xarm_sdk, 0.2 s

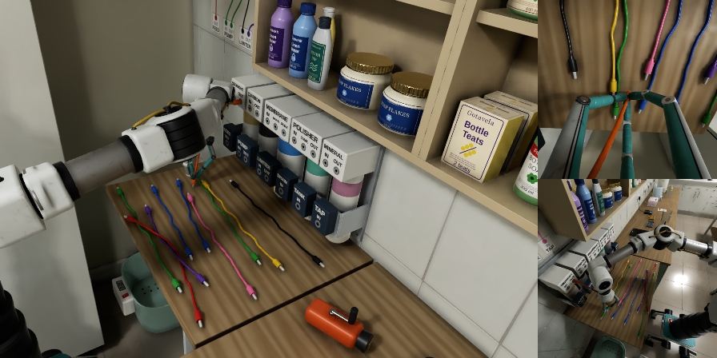R 620 136 49, -1 7 -100, -89 46 4, 4, tips 0 -7 199, 8 3 199, -8 4 200. Base. Camera 126 -899 780, 51 67 -54, 82 -57 8
arm.set_servo_cartesian([619.8, 136.0, 49.1, 177.6, 3.3, -117.7])
arm.set_gripper_position(19)
arm.move_thumb(0.0, -7.1, 198.9)
arm.move_index(8.0, 3.4, 199.4)
arm.move_middle(-8.3, 3.9, 199.9)
base.move(0.0, 0.0, 0.0)

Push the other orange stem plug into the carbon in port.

arm.set_servo_cartesian([619.6, 136.1, 51.2, 177.6, 3.3, -117.7])
arm.set_gripper_position(55)
arm.move_thumb(0.0, 7.4, 192.9)
arm.move_index(-12.5, -7.1, 190.4)
arm.move_middle(13.7, -7.6, 189.9)
